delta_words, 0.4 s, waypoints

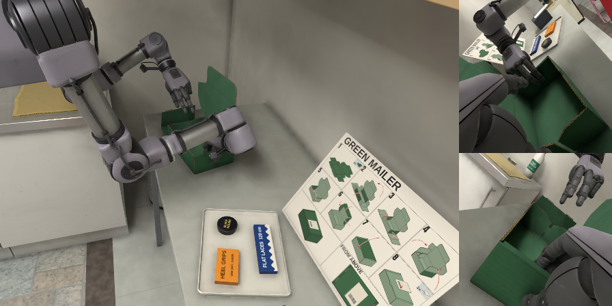R -15 678 893, -10 97 21, -50 -23 84, 13, tips 15 36 124, 22 65 125, 5 62 124, -12 43 58, -27 39 53. L -150 598 1107, 21 98 -4, -54 15 83, 96, tips 15 -27 125, 29 -135 106, 5 -143 112, -11 -40 71, -27 -38 60. Base. Camera 722, 4 59 81, 100 -7 0

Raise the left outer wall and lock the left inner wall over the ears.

R left 4 down 10 near 2 tipnear 1 tipleft 1 close 12t501508498i500499500m500500500r500499501l500500500 L left 32 down 11 away 57 tipnear 17 ccw 2 tipright 3 close 1t500501500i500500500r500500500l500500500
